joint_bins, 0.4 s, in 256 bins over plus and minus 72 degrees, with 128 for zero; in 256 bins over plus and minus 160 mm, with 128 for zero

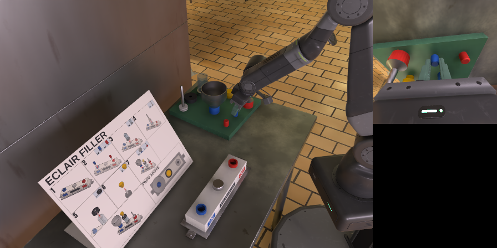R joints 34 30 104 -6 27 13, 407 -329 902, 24 -22 -95, 68 74 0, 19. Torso joints 418. Camera 625 575 1668, -2 -74 -67, -99 8 -7

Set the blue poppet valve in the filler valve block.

128 127 127 128 131 128 38 128
